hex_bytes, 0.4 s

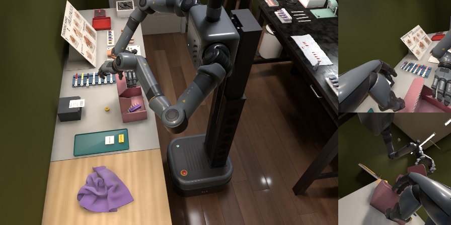R -203 1158 1209, 13 68 -72, 12 -74 -67, 50, tips 17 14 123, 27 80 125, 6 80 124, -16 80 121. L -273 950 1067, 0 96 27, 93 10 -36, 62, tips 16 -8 123, 27 -86 125, 6 -85 125, -16 -85 121. Base. Camera 1218, 1 76 65, 100 -1 0

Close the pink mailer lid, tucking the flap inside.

800800800800800800A3780080080080080F7FE8008008008008008008338988D47FB8038095ED800800800800800800800800800800800800800800800
